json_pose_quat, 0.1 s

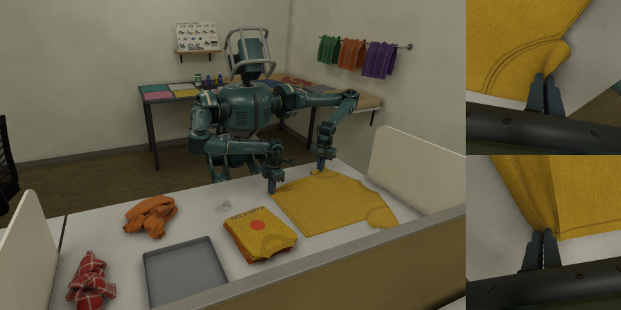R 416 -38 16, -1 -1 -100, 100 3 -1, 4. L 338 264 23, -3 0 -100, -86 -51 2, 4. Base. Camera 1302 -537 706, -83 30 -46, 34 94 0
{"right": {"position": [0.416, -0.038, 0.016], "rotation": [0.000, -0.697, -0.717, 0.008], "gripper": 0.004}, "left": {"position": [0.338, 0.264, 0.023], "rotation": [0.006, 0.869, -0.495, -0.012], "gripper": 0.004}, "base": [0.000, 0.000, 0.000]}

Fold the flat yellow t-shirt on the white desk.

{"right": {"position": [0.418, -0.037, 0.024], "rotation": [0.010, -0.697, -0.717, 0.018]}, "left": {"position": [0.344, 0.263, 0.043], "rotation": [0.011, 0.849, -0.527, -0.022], "gripper": 0.000}}
